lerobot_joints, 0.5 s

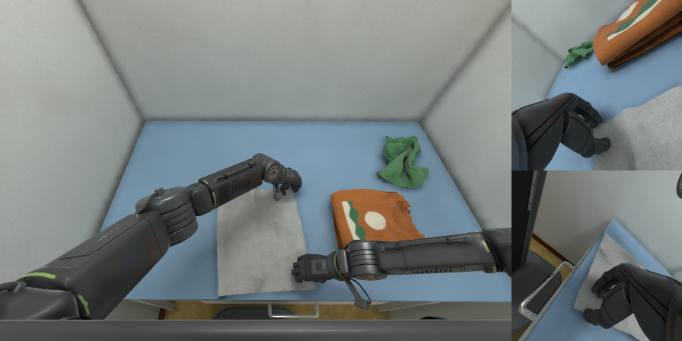R joints 55 58 -121 119 34 -19 1, 244 -145 813, 0 -2 -100, 9 100 -2, 26, tips 12 20 104, 18 59 105, 4 59 105, -11 59 102, -23 61 92. L joints 48 -3 -75 45 65 -37 -27, 525 -119 813, 0 0 -100, -40 91 0, 26, tips 13 -20 104, 18 -59 106, 4 -58 105, -11 -59 102, -24 -61 91. Torso joints 839. Base. Head 0 54. Camera 126 -2 1499, 58 0 -82, 0 -100 0
{"right_j1.pos": 55.5, "right_j2.pos": 58.2, "right_j3.pos": -120.7, "right_j4.pos": 118.9, "right_j5.pos": 33.8, "right_j6.pos": -18.6, "right_j7.pos": 1.3, "right_grip.pos": 33, "right_thumb_x.pos": 12.2, "right_thumb_y.pos": 20.1, "right_thumb_z.pos": 104.3, "right_index_x.pos": 17.8, "right_index_y.pos": 59.2, "right_index_z.pos": 105.0, "right_middle_x.pos": 3.6, "right_middle_y.pos": 58.9, "right_middle_z.pos": 105.1, "right_ring_x.pos": -10.5, "right_ring_y.pos": 59.2, "right_ring_z.pos": 102.1, "right_little_x.pos": -22.9, "right_little_y.pos": 61.2, "right_little_z.pos": 92.0, "left_j1.pos": 48.0, "left_j2.pos": -3.1, "left_j3.pos": -75.1, "left_j4.pos": 44.8, "left_j5.pos": 65.0, "left_j6.pos": -37.2, "left_j7.pos": -27.2, "left_grip.pos": 32, "left_thumb_x.pos": 12.9, "left_thumb_y.pos": -20.5, "left_thumb_z.pos": 104.3, "left_index_x.pos": 17.6, "left_index_y.pos": -58.9, "left_index_z.pos": 105.7, "left_middle_x.pos": 3.5, "left_middle_y.pos": -58.4, "left_middle_z.pos": 105.3, "left_ring_x.pos": -10.6, "left_ring_y.pos": -58.9, "left_ring_z.pos": 102.2, "left_little_x.pos": -23.6, "left_little_y.pos": -60.5, "left_little_z.pos": 91.5, "t1.pos": 838.8, "forward.pos": 0.0, "left.pos": 0.0, "turn_left.pos": 0.0, "pan.pos": 0.0, "tilt.pos": 54.5}

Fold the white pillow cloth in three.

{"right_j1.pos": 55.6, "right_j2.pos": 57.9, "right_j3.pos": -120.9, "right_j4.pos": 118.5, "right_j5.pos": 34.1, "right_j6.pos": -18.2, "right_j7.pos": 1.1, "right_grip.pos": 33, "right_thumb_x.pos": 12.3, "right_thumb_y.pos": 19.9, "right_thumb_z.pos": 104.3, "right_index_x.pos": 17.8, "right_index_y.pos": 59.4, "right_index_z.pos": 105.0, "right_middle_x.pos": 3.6, "right_middle_y.pos": 59.7, "right_middle_z.pos": 105.1, "right_ring_x.pos": -10.5, "right_ring_y.pos": 59.1, "right_ring_z.pos": 102.0, "right_little_x.pos": -22.9, "right_little_y.pos": 61.4, "right_little_z.pos": 92.0, "left_j1.pos": 47.8, "left_j2.pos": -4.3, "left_j3.pos": -74.6, "left_j4.pos": 42.1, "left_j5.pos": 66.2, "left_j6.pos": -36.4, "left_j7.pos": -29.6, "left_grip.pos": 32, "left_thumb_x.pos": 13.0, "left_thumb_y.pos": -19.8, "left_thumb_z.pos": 105.1, "left_index_x.pos": 17.6, "left_index_y.pos": -59.0, "left_index_z.pos": 105.7, "left_middle_x.pos": 3.5, "left_middle_y.pos": -58.5, "left_middle_z.pos": 105.3, "left_ring_x.pos": -10.5, "left_ring_y.pos": -59.0, "left_ring_z.pos": 102.2, "left_little_x.pos": -23.6, "left_little_y.pos": -60.7, "left_little_z.pos": 91.5, "t1.pos": 838.4, "forward.pos": 0.0, "left.pos": 0.0, "turn_left.pos": 0.0, "pan.pos": 0.0, "tilt.pos": 54.5}
